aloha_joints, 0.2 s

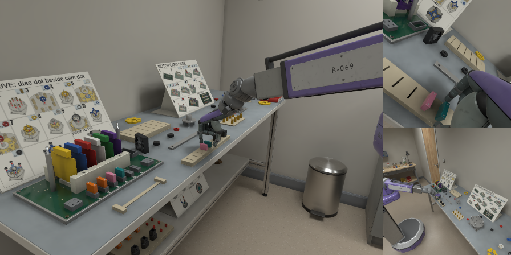R joints 41 73 89 26 -43 -44, 569 -369 35, -1 0 -100, 98 -21 -1, 20, tips 15 20 121, 15 75 123, 6 36 86, -9 31 79, -18 32 70. Torso joints 704. Base. Camera 336 520 394, 30 -90 -32, -95 -32 2
[0.723, 1.272, 0.089, 0.446, -0.747, -0.765, 0.22, 0.015, 0.020, 0.121, 0.015, 0.075, 0.123, 0.006, 0.036, 0.086, -0.009, 0.031, 0.079, -0.018, 0.032, 0.070, 0.704, 0.000, 0.000, 0.000]

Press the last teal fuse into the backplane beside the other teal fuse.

[0.724, 1.268, 0.089, 0.448, -0.743, -0.768, 0.16, 0.015, 0.024, 0.121, 0.015, 0.071, 0.123, 0.006, 0.036, 0.086, -0.009, 0.031, 0.077, -0.018, 0.032, 0.070, 0.704, 0.000, 0.000, 0.000]
